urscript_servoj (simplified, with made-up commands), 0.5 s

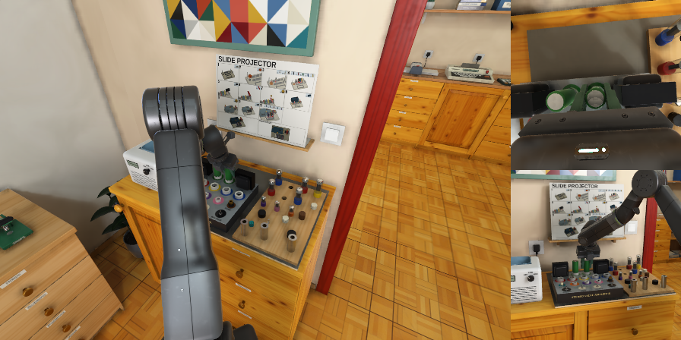R joints 11 53 69 -24 41 55, 706 -244 99, 27 -32 -91, -76 -65 0, 30. Torso joints 480. Base. Camera -86 -35 688, 75 -31 -58, -38 -92 0
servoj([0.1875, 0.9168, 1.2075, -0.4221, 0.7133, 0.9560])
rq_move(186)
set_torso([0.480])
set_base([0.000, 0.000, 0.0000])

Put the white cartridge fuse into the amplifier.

servoj([0.1862, 0.8992, 1.1976, -0.4077, 0.7386, 0.9396])
rq_move(163)
set_base([0.000, 0.000, -0.0001])
